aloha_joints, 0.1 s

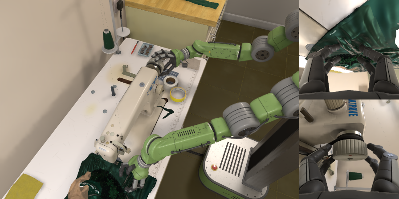R joints -9 15 2 64 105 -51 -77, 653 64 173, 61 79 -9, 14 1 99, 88, tips 19 -51 146, 18 53 147, -18 50 146, -18 -47 147. L joints 39 10 36 33 155 57 94, 523 597 24, 31 42 -85, -81 59 -1, 46, tips 18 31 146, 18 -31 146, -18 -31 147, -18 31 147. Torso joints 805. Camera 324 780 963, 27 -52 -81, -89 -46 0
[0.680, 0.173, 0.635, 0.576, 2.707, 1.000, 1.638, 0.37, 0.018, 0.031, 0.146, 0.018, -0.031, 0.146, -0.018, -0.031, 0.147, -0.018, 0.031, 0.147, -0.150, 0.262, 0.043, 1.122, 1.828, -0.890, -1.348, 0.70, 0.019, -0.051, 0.146, 0.018, 0.053, 0.147, -0.018, 0.050, 0.146, -0.018, -0.047, 0.147, 0.805]

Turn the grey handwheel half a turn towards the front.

[0.677, 0.186, 0.617, 0.565, 2.701, 0.989, 1.651, 0.42, 0.018, 0.031, 0.147, 0.018, -0.036, 0.148, -0.018, -0.031, 0.147, -0.018, 0.030, 0.147, -0.146, 0.219, 0.191, 1.160, 1.446, -1.000, -0.692, 0.77, 0.019, -0.056, 0.146, 0.018, 0.057, 0.146, -0.018, 0.056, 0.147, -0.018, -0.056, 0.146, 0.805]
